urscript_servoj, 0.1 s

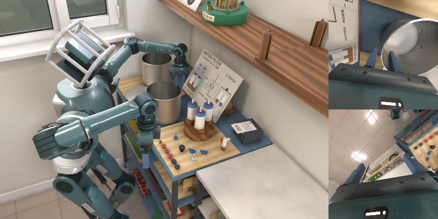R joints -5 127 29 107 -48 97 -149, 347 -333 350, 0 0 -100, 0 100 0, 110. L joints 116 69 -109 95 -81 96 -36, 445 405 191, -1 1 -100, -88 -48 0, 32. Torso joints 381. Base. Camera 452 -1111 1108, -5 81 -59, 100 6 0
servoj([-0.0915, 2.2091, 0.5107, 1.8610, -0.8461, 1.6993, -2.6024]) # right
rq_move(0) # right
servoj([2.0311, 1.2065, -1.8948, 1.6649, -1.4086, 1.6751, -0.6352]) # left
rq_move(181) # left
set_torso([0.381])
set_base([0.000, 0.000, 0.0000])

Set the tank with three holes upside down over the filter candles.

servoj([1.9944, 1.2121, -1.9045, 1.6738, -1.4267, 1.6328, -0.6340]) # left
rq_move(200) # left
